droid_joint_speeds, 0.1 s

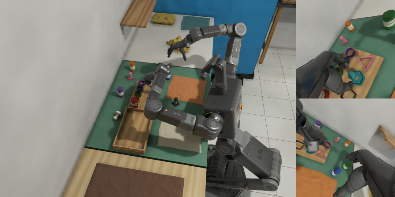R joints 11 128 36 119 112 -68 49, 434 -257 249, 0 0 -100, 100 0 0, 96, tips 15 -12 123, 21 106 124, 4 106 125, -13 107 122, -28 104 102. L joints 113 9 -85 92 66 -80 66, 550 -93 93, 0 -1 -100, -95 33 0, 42, tips 15 -18 124, 24 -75 125, 6 -75 125, -10 -40 66, -21 -39 59. Torso joints 134. Base. Camera 33 1166 1327, 28 -65 -71, -92 -39 -1

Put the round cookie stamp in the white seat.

[-0.01, 0.01, 0.01, -0.01, 0.01, 0.00, 0.00, 0.00, 0.000, 0.000, 0.000, 0.000, 0.000, 0.000, 0.000, 0.000, 0.000, 0.000, 0.000, 0.000, 0.000, 0.000, 0.000, -0.04, 0.58, 0.22, 0.39, 0.11, 0.01, -0.01, 0.57, 0.000, 0.000, 0.000, 0.000, 0.000, 0.000, 0.000, 0.000, 0.000, 0.000, 0.000, 0.000, 0.000, 0.000, 0.000, -0.001, 0.000, 0.000, 0.00]
